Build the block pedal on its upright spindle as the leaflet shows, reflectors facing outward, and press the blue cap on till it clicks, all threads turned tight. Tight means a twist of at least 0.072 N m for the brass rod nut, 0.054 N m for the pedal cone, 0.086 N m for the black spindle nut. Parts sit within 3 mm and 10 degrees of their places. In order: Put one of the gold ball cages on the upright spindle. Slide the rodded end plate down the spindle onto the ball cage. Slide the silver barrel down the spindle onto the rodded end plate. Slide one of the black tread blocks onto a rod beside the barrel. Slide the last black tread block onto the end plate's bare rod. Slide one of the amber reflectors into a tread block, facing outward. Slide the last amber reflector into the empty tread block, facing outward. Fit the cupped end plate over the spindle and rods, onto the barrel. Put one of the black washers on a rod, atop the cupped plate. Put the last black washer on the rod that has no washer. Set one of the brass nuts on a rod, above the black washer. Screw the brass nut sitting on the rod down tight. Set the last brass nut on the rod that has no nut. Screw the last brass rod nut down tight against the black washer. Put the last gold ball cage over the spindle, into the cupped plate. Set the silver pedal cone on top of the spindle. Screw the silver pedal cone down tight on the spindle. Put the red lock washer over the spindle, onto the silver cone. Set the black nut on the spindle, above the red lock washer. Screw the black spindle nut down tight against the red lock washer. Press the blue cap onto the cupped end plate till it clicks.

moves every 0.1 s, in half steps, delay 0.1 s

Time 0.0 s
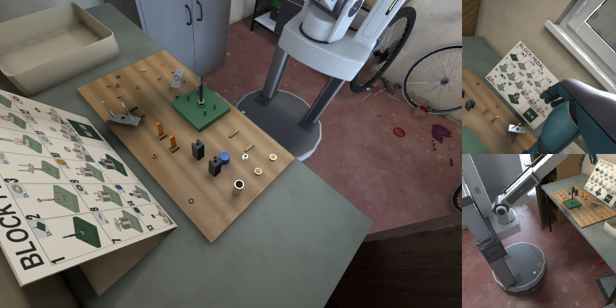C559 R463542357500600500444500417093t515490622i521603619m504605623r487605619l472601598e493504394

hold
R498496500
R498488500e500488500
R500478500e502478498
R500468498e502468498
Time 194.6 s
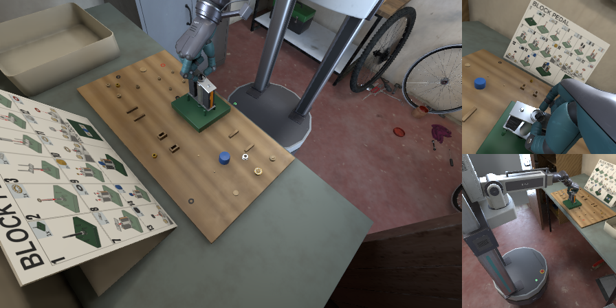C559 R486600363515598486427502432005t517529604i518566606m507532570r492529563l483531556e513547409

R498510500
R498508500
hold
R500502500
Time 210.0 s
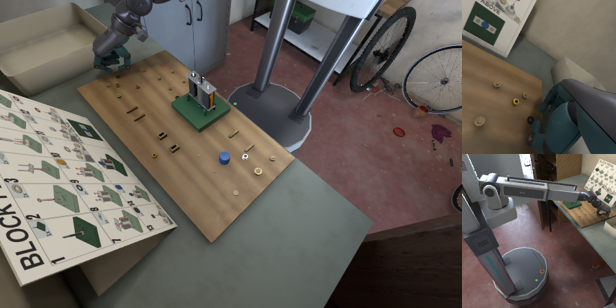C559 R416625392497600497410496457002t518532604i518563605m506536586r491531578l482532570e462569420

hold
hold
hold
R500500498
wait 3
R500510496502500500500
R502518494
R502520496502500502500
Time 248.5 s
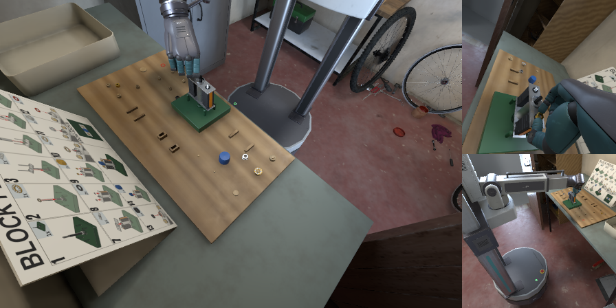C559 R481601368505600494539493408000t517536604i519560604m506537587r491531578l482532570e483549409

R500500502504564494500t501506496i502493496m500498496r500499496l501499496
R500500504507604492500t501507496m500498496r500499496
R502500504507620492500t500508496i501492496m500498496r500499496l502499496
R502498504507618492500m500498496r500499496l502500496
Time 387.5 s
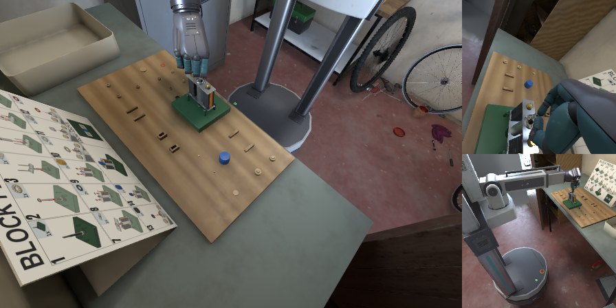C559 R486596362501600498526498403000t518536603i519557603m507534581r492530573l482531565e493543405

Rt500497500i499505501m500501503r500501503
Rm500501503r500500501l500501502
Rm500501502l500501502
hold
Rl500500502
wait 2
R498500500500504500500t500497500i500502500
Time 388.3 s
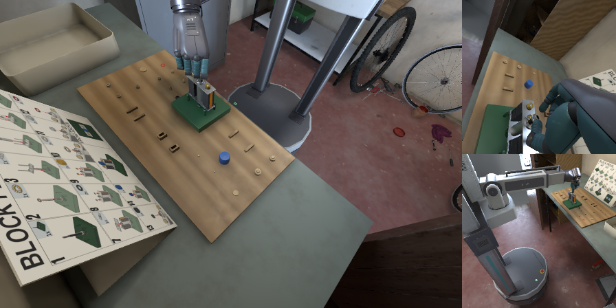C559 R486596362501600498526498403003t518532604i518564605m506536586r491531578l482532570e493543405

R498500500500510500500
R498502500500520500500
R500502500500530500500
R500500502500536500500
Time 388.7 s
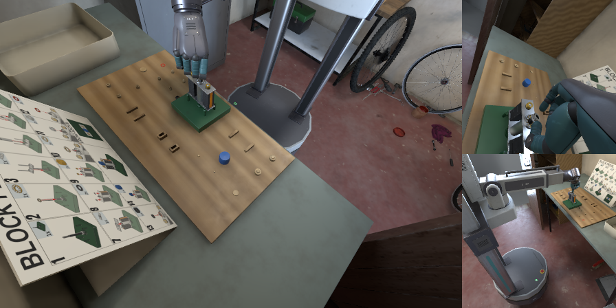C559 R486596362501600498516498401006t518529604i518566605m506536587r491531578l482532570e497543407

R498498502500536500500
R498500502500532500500
R498502500500526500500
R500502500500518500500
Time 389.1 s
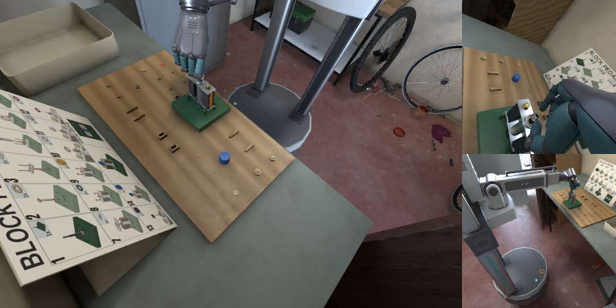C559 R486596363501600498491498400006t518529604i518566605m506536587r491531578l482532570e503543408

R498504500500510500500
R498506500
R498506500
R500504500
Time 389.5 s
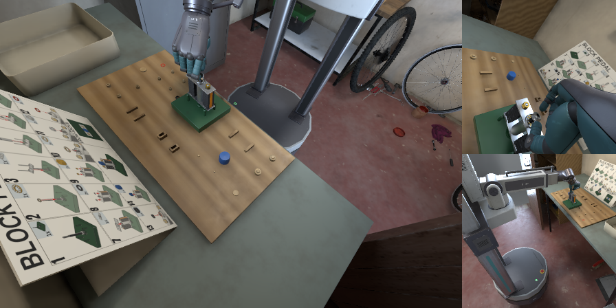C559 R486597363500600498484498401006t518529604i518566605m506536587r491531578l482532570e504544409

R498504500
R498504498
hold
hold
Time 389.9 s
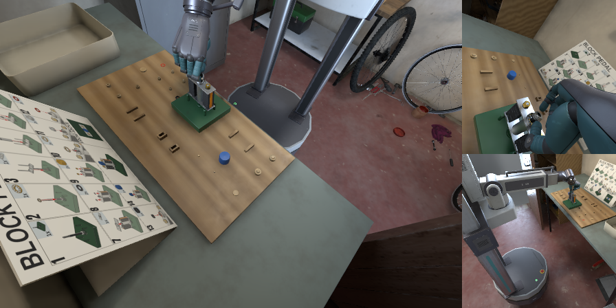C559 R486597363500600498484498401006t518529604i518566605m506536587r491531578l482532570e504545408

hold
R500500502
R500500504
hold
R500500504
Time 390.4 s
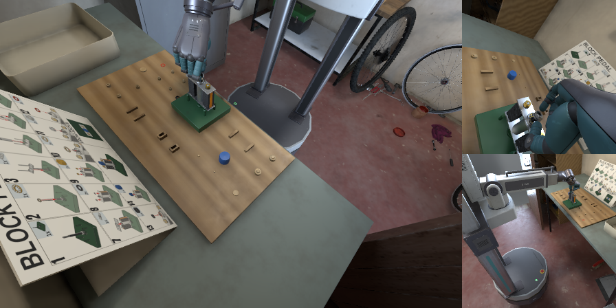C559 R486597363500600498484498401006t518529604i518566605m506536587r491531578l482532570e504545409

hold
hold
R498502502
hold
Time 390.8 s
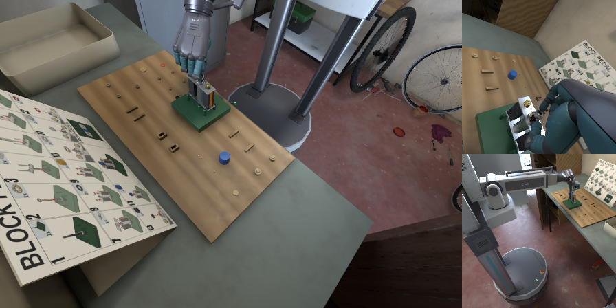C559 R486597364500600498484498401006t518529604i518566605m506536587r491531578l482532570e504545410

R498500502
hold
hold
hold
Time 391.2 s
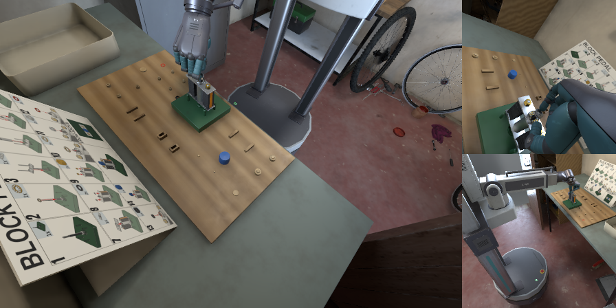C559 R486597364500600498484498401007t518529604i518566605m506536587r491531578l482532570e504544410

R500502498i499500500
R498502496
R498502494
R498504494
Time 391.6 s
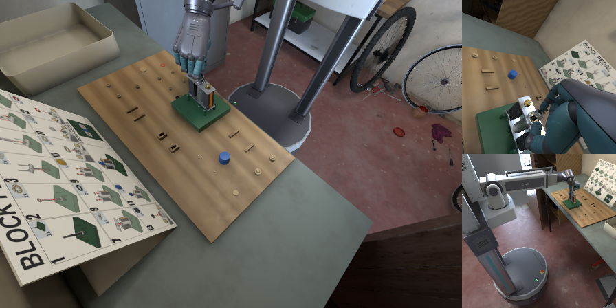C559 R486597363500600498484498401007t518529604i518566605m506536587r491531578l482532570e504545409

R498506496
R498506498
R498506500
R498506500
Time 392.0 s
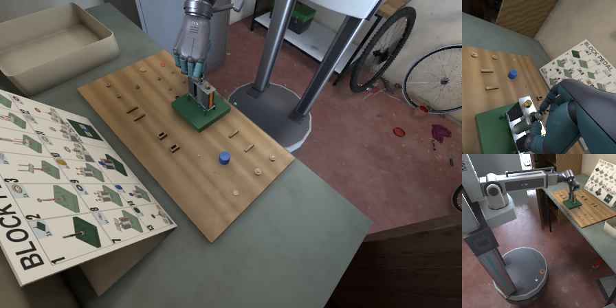C559 R486599363500600498484498401007t518529604i518566605m506536587r491531578l482532570e504546409

hold
R498502502
R500500502
hold
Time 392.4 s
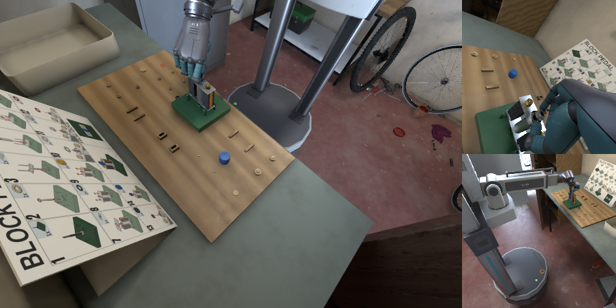C559 R486599363500600498484498401007t518529604i518566605m506536587r491531578l482532570e504546409

R500498500
R498498500
R498496500
hold
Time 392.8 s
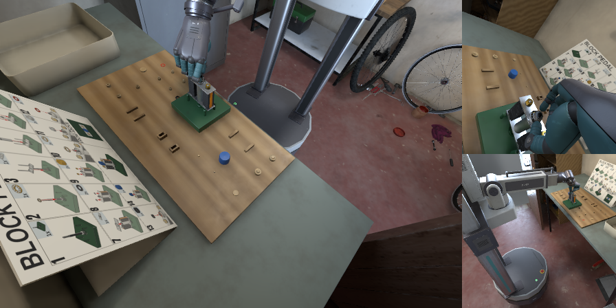C559 R486599363500600498484498401007t518529604i518566605m506536587r491531578l482532570e504546409

R498498500
R498498500
hold
hold
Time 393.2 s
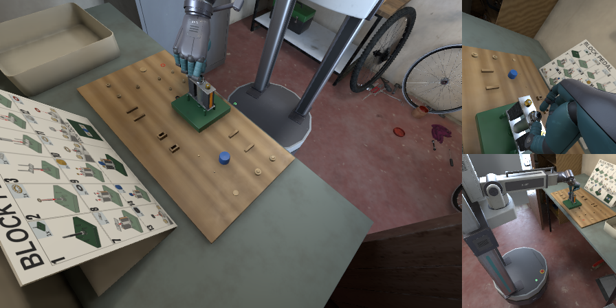C559 R486598363500600498484498401007t518529604i518566605m506536587r491531578l482532570e504545409

hold
R498500498
hold
R498500496
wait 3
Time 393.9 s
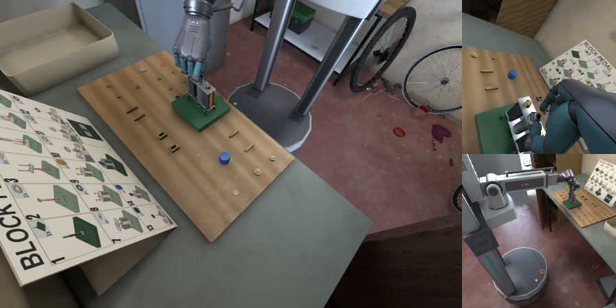C559 R486598363500600498484498401007t518529604i518566605m506536587r491531578l482532570e504545409

R498508500504454502500t500501500
R496512498506414502500t500503499i500497499m500500499r500500499l501500499
R494508496504434500500t500501500i500499500m500501500l501500500
R496502498500474498500t500504501i501496500
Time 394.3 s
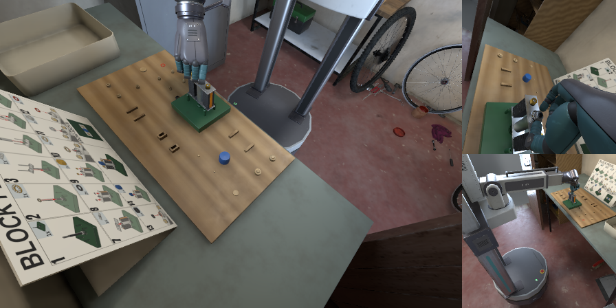C559 R485600363499600500524501403004t518531603i518565604m506536586r491531578l482532570e494546405

Rt500503501i501496500m500500501l500500501
Rt500503500i501495499
Rt500503500i499500500
hold
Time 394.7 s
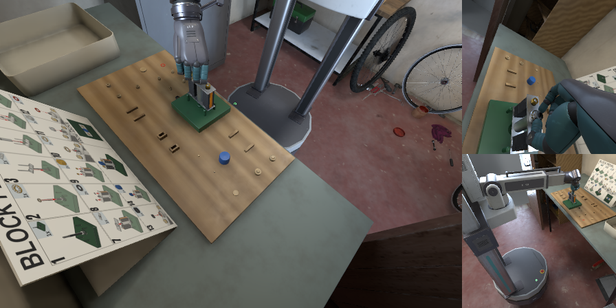C559 R485600363500600500526500403000t518535604i518563605m506536587r491531578l482532570e493546405

Ri500501500
Rt500500499i501495498m500500499l501500500
Rt500503497i501492496m500498496r500499496l501500497
R498502500500508500500t501505496i502490495l502499496
R498502502502548500500m500498496r500499496
R500502504502592500500t501507497m500498496r500499496l502500496
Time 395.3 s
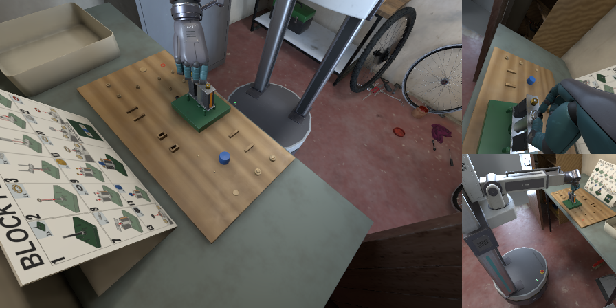C559 R485600363500600500520500402000t518535603i519561604m506535584r492531575l483531567e496546406

R502500504500608502500m500498496r500499496l501499496
R502500504498608502500i501492496m500499496r500499496
R502500502498604502500m500499496r500499496l501499496
R502500500498602502500m500499496r500499496
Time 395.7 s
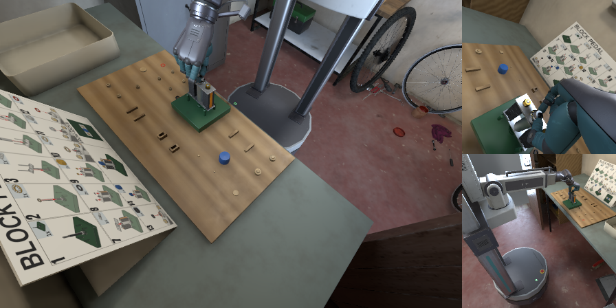C559 R486600364501600501447502415000t518535603i519561604m506533579r492529572l483530563e515546406

R502500500500604502500m500499496r500499496l501500497
R502502498500612502500m500499496r500499496
R502502498500620502500t501504498i501495498m500500498r500500498
R502500498502622502500t500501500i500499500m500500502r500500501l500500501
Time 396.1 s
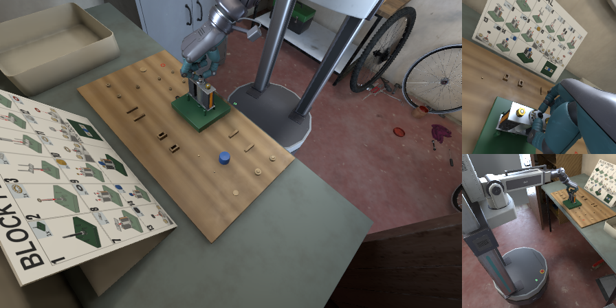C559 R486600364501600500402501478000t518535604i519561604m507532574r492528568l484530559e526546392

R500500496502602502500t500499500i500501500
R498500496502560502500
Rt500498500i500501500
Ri500501500
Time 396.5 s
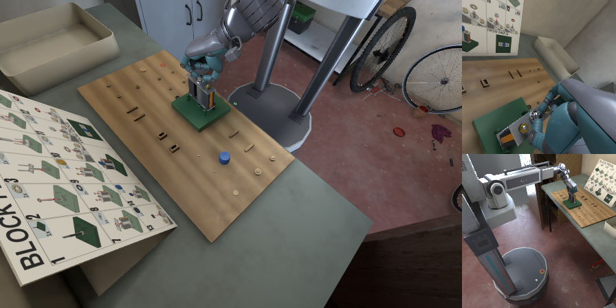C559 R487600363500600499407500536000t517534604i519562604m507532576r492528569l483530560e526546379

R498500500502500500500t501497501i500503500
R498502500502482500500t501499500i500501500
R498502502502438498500t500499499m500501502r500501502l500500503
R496500504500402498500t500500499m500503506r500501503l499501505
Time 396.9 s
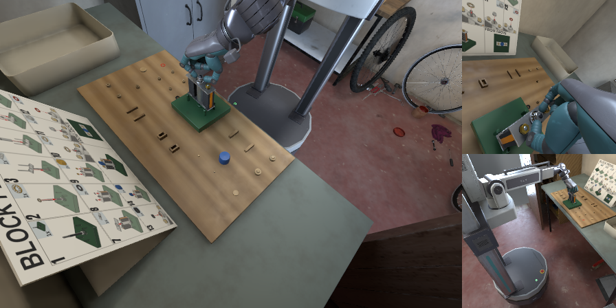C559 R487600363500600501403500526001t518531605i519564604m507532577r492528569l483530560e526546383

R496498502500386500500i499500500m500503508
R496498500498384500500m500503507r499501503l499502507
R494498500498392500500m500501503r499501503
R494498500496398500500m500501502r499501503l500501505
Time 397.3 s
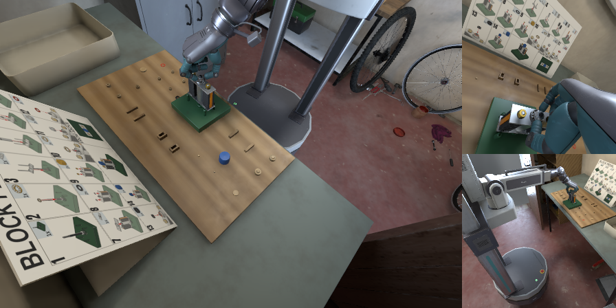C559 R486600364501600502415502448003t518531604i518564605m507535584r492530574l482531566e521546401

R494498498496398500500r500501503
R494498498498398498500m500501502l500501503
R494500496498396498500t500504500
R494500496498388498500t500505500
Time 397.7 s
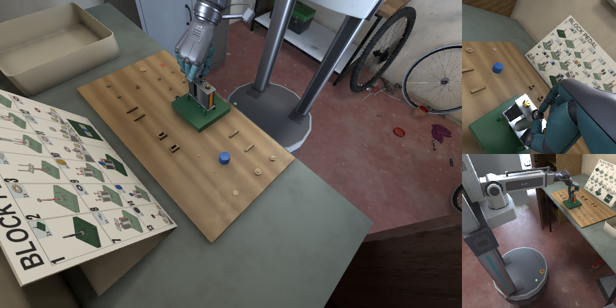C559 R486600363500600502473502404003t518531604i518564605m507536586r491531578l482532570e505546407

R496498496498412498500
R498498498498452496500
R500500500498512498500t500499499i501498499l501500500
R500500500500574498500t500502498i501495498m500499497r500499497l501500498
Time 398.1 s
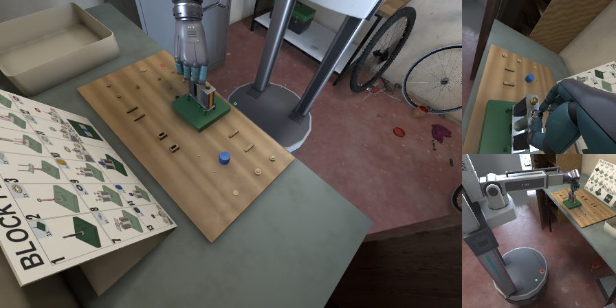C559 R485600363499600501522501402000t518535604i518564605m507536587r491531578l481532570e496546405

R502500502500606500500t500505496i501492496m500498496r500499496l502499496
R502498502500610500500t501506497m500498496r500499496
R502498502498606502500t501507497i501492497m500498496r500499496l502500496
R502498500498604502500m500498496r500499496l502500496
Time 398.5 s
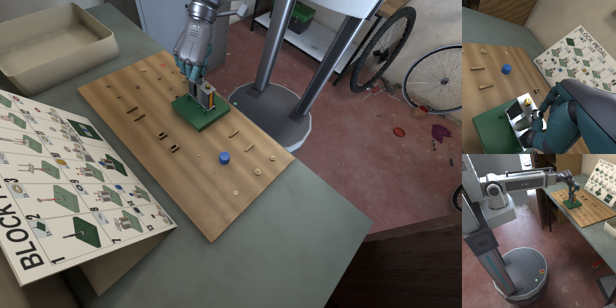C559 R486600364501600502452502412000t517535603i518562604m507534583r492530575l483531567e514546406

R504498500500602502500t501507497m500499496r500499496
R504498498502608502500t501507497m500499496r500499496l501499496
R504500496502616504500t501505498i501495498l501500498
R502500496502622504500t500502499i500498499m500500501r500501500l500500501
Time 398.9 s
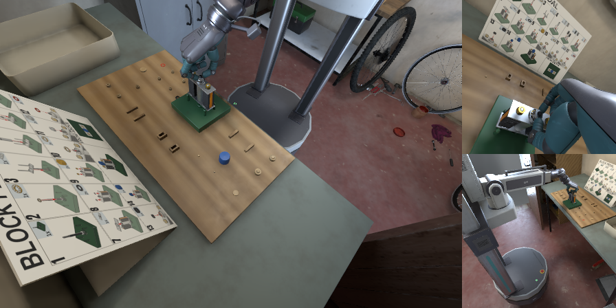C559 R486600364502600501404502472000t517535604i519561604m507533578r492529571l484531562e525546393

R502500496502612504500t500499500i500501500r500501502
R500498496502572502500
Rt501499500i500501500m500500501
R496500498502506500500t501498500i500501500m500500501
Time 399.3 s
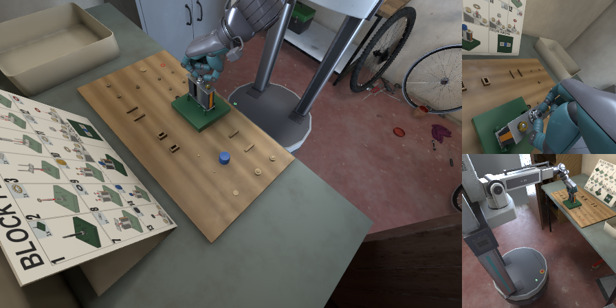C559 R487600364500600500406500535000t516534604i518562604m507533579r492530572l483531563e526546379

Rt501498500i500502500
Rt501498500
R498500500500492500500t500499499i499500500
R496500500500452498500t500500499i500499500
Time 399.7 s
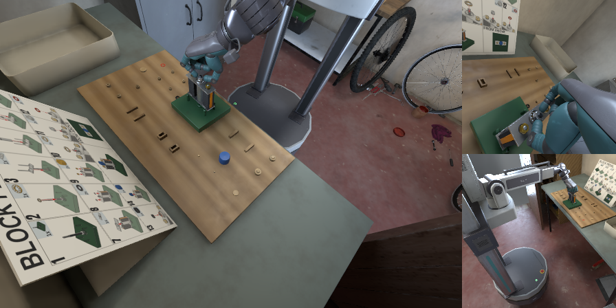C559 R487600364500600501406500535001t517532604i518564604m507533580r492530572l483531563e526546379

R496500502498410498500t500501500m500501502r500500502l500500503
R496500502498388500500m500501503r499501503l499501505
R496500502498384500500l500500503
R494498500498390502500m500501502l500501502
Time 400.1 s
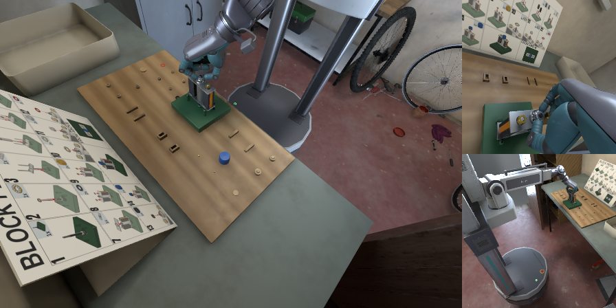C559 R486600364501600501404501472001t517532604i518563604m507533582r492530575l483531566e524546397

R494498500496396502500m500501502r500500501l500501502
R494498498498398500500t500499500
R494498498498398500500
R494500496498396498500t500503500m499502503r500501501l500501503
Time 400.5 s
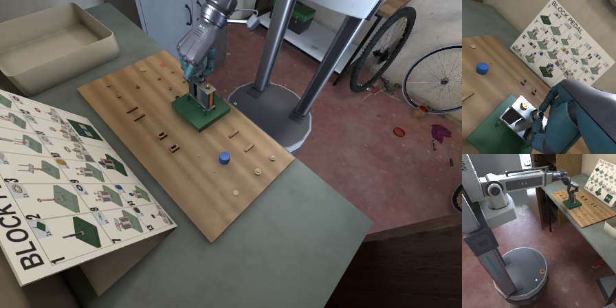C559 R486600363500600502450502413001t517533604i518564605m507534584r491531577l482532568e511546407

R496500496498390498500t501505500
R496498496496402498500
R496498496496438498500t500501500
R498500498498492498500t500501499i500497499m500500499r500499499
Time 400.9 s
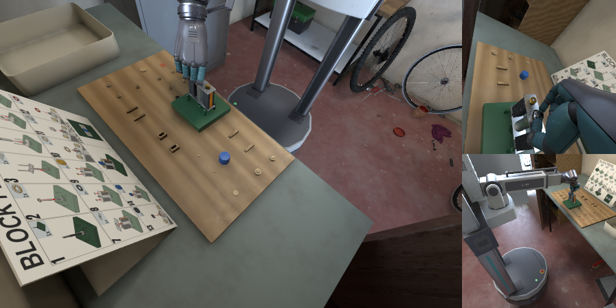C559 R485600363499600500518500402000t518535605i518564605m506536587r491532578l482533570e495546405

R500500500500558498500t500502497i501496498m500499496r500499496l501499497
R502500502500600498500m500498496
R502500502500608498500t501504498i501495498m500498496r500499496l501499496
R502498502500604500500t500505498m501498496r500499496l501499496
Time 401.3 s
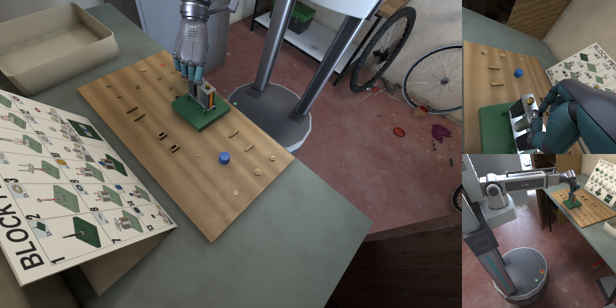C559 R485600363501600501475501403000t518535603i519562604m506535583r491531576l483532567e508546407

R502498500500604502500t500506498i500494498m501498496r500499496
R502498500500602502500i501494497m500499496r500499496l501500496
R502500498500606502500t501507497i501493497m500499496r500499496l501500497
R502500498502614502500m500499497
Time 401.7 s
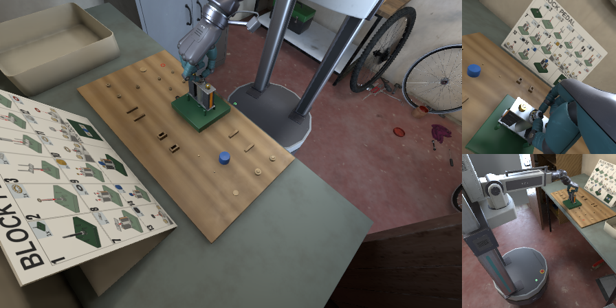C559 R486600364502600500416502446000t517535604i519561604m507533579r492530572l483531562e523546399

R502500498502620502500t500503499i500497499m500499500r500500499l500499500
R500500498502620502500t500499500i500501500m500500502r500501502l500500502
R500498498502586502500
R498498498504538502500t500499500i500501500
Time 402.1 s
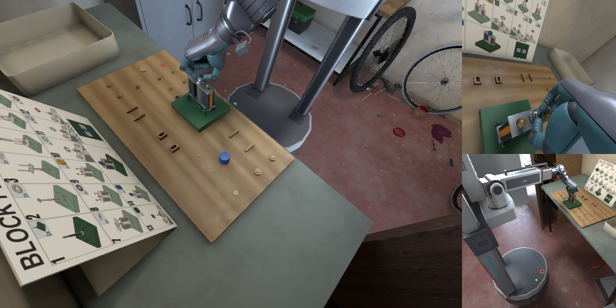C559 R487600364501600499404501527000t517534604i518562604m507532578r492530571l483530562e526546381

R498500500t500499500i500501500
R498500500502502500500t500497501i499502500
hold
R498500500500498500500t500499499i500501500m500501501l500500501
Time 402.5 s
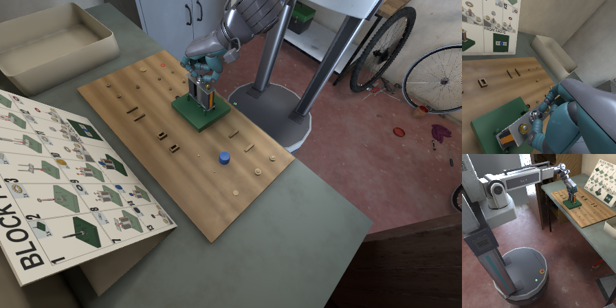C559 R487600364500600500407500536001t517532604i518564605m507532579r492530572l483531563e526546379

R498502500500466498500t500500499i500499500m500501503r500500502l500500502
R496502500500422498500i500499500m500503505r500501503l499501504
R496500502500392500500m500503505l499501504
R496498502498382500500m499503505r500501503l500502504
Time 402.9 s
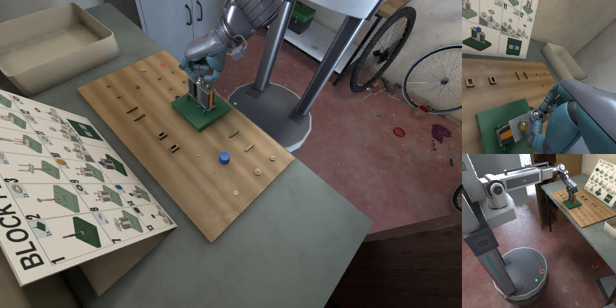C559 R486600363501600501400501500002t517532604i518564605m507534582r492531575l482531565e526546391

R496498500498386500500l500501502
R494498498496392502500l500501502
R494498498496398500500m500500501r500500501l500500502
R492498499498400500500l500500502
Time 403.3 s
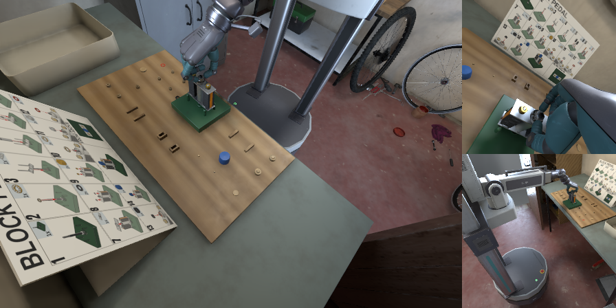C559 R486600363501600501431501428003t517532604i518564605m506536586r492531577l482532568e516546405

R494498498498398500500t500502501i500498500l500500502
R496500496496392498500t501505500i501495499
R496500494496394498500t500505500i500499500
R496498496496424498500t500503500i500500499
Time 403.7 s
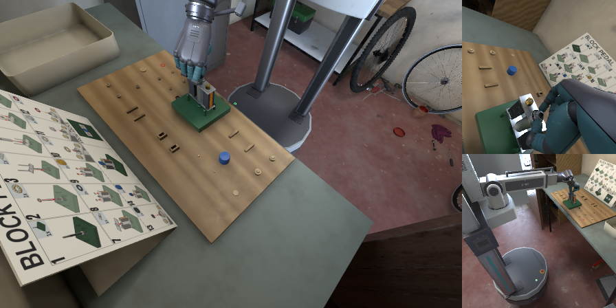C559 R486600363500600501500501400001t518534604i518563605m506536586r492531578l482532570e498546406

R498498498498472498500t500501498i500497498l501500500
R498500500500540498500t500504497i501493497m500499496r500499496l501499497
R500502502502592498500t501506496i502491496m500498496l502499496
R502500504500608498500m500498496r500499496
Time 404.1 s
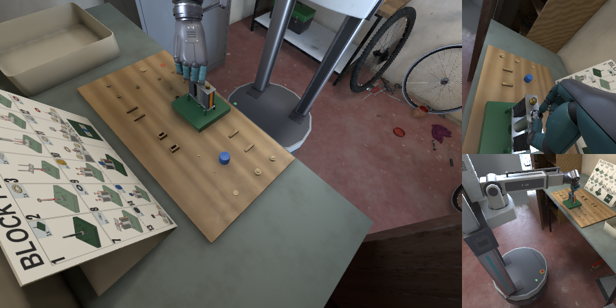C559 R485600363500600501501501400000t517534603i518561604m506535585r492531576l482532569e502546407

R504498502498608500500t501508497i501493497m500498496r500499496l502500496
R504498500500604502500m500498496r500499496l501499496
R506498500500602502500m500499496r500499496
R504500498500604502500t502507496m500499496r500499496l501499496
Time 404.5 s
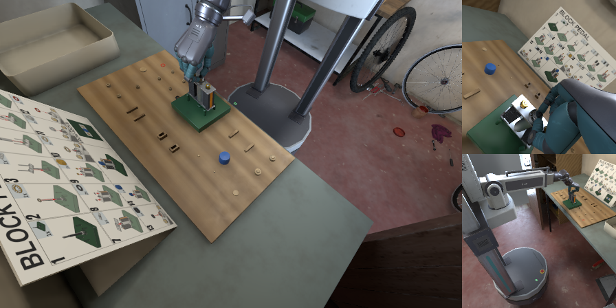C559 R486600364502600500431502428000t516535604i518561604m506533580r492530572l483531563e519546404

R504500498502612502500m500499496r500499496l501500496
R502500496502618502500t501504498i501496498m500499498r500500498l500500499
R502500494502622502500t500501500i500499500m500500502r500501502l500500502
R500500496504600502500t500499500i500501500
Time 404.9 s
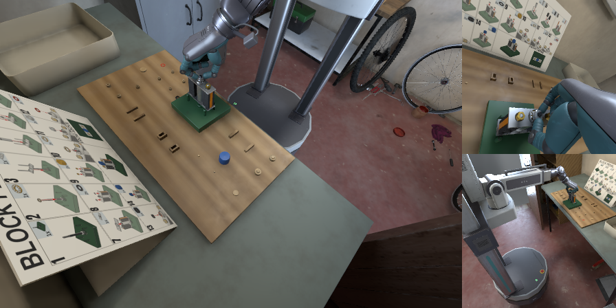C559 R487600364501600499400502501000t516535604i519561604m507532576r492529569l483530560e526546386

R498500496504556502500t500499500
Rt501499500i500501500
Rt501498500i500501500
Rt501497500i500503500
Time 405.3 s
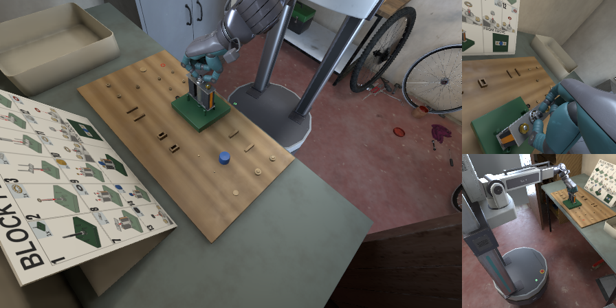C559 R487600364500600500407500536000t516534604i518563605m507532579r492530572l483530562e526546379

R498500498500478498500t500498500i499501500
R496500500500434498500
R496500502500398498500t500501500i500499500m500501503r499500502l500500503
R496500502500386500500t501501500m500503505r499501503
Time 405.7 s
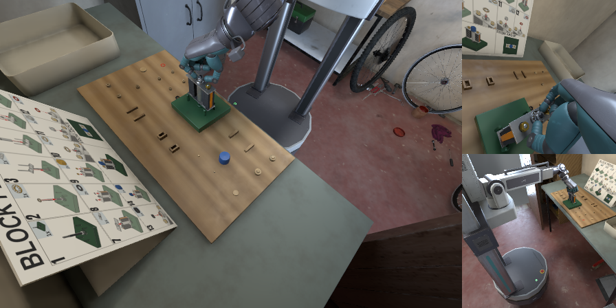C559 R486600363501600501400501506002t516531604i518564605m507532579r492530572l483530562e526546389

R496498500498386500500l499502505
R494498500496392500500t501500500m500503505r500501503l499502505
R494498500496394500500
R494498498496398500500r500500502
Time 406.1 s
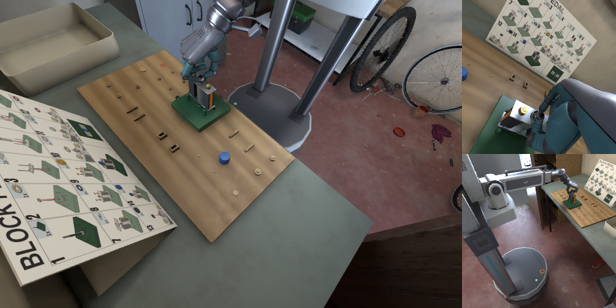C559 R486600364501600502427502431002t517532604i518564605m507536584r492531576l482531568e517546404

R494498498496396500500t500501500m500501502r500500502l500501503
R494500496498390498500t500505500
R496500494498390498500
R496498496496418498500
